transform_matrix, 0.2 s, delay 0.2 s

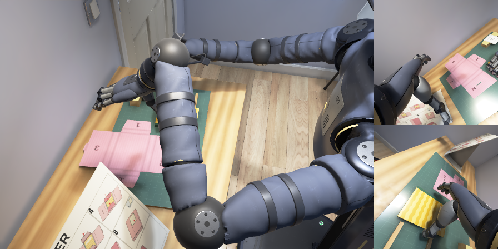R 571 -87 49, 0 0 -100, -18 98 0, 96, tips 15 -21 118, 21 115 119, 4 115 121, -13 116 116, -28 113 96. L 575 172 300, 0 0 -100, -100 0 0, 96, tips 15 36 106, 21 -130 107, 4 -130 108, -13 -130 104, -31 -125 83. Base. Camera 269 675 872, 22 -64 -73, -95 -32 -1
right matrix: -0.983 -0.183 0.002 0.571 -0.183 0.983 0.001 -0.087 -0.002 0.001 -1.000 0.049; gripper: 0.096; thumb: 0.015 -0.021 0.118; index: 0.021 0.115 0.119; middle: 0.004 0.115 0.121; ring: -0.013 0.116 0.116; little: -0.028 0.113 0.096
left matrix: -0.001 -1.000 0.000 0.575 -1.000 0.001 0.000 0.172 0.000 0.000 -1.000 0.300; gripper: 0.096; thumb: 0.015 0.036 0.106; index: 0.021 -0.130 0.107; middle: 0.004 -0.130 0.108; ring: -0.013 -0.130 0.104; little: -0.031 -0.125 0.083
base: 0.000 0.000 0.000

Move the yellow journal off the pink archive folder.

right matrix: -0.983 -0.183 -0.001 0.573 -0.183 0.983 0.000 -0.097 0.001 0.000 -1.000 0.031; thumb: 0.015 -0.020 0.118
left matrix: 0.000 -1.000 0.000 0.575 -1.000 0.000 0.000 0.172 0.000 0.000 -1.000 0.300; ring: -0.013 -0.131 0.104
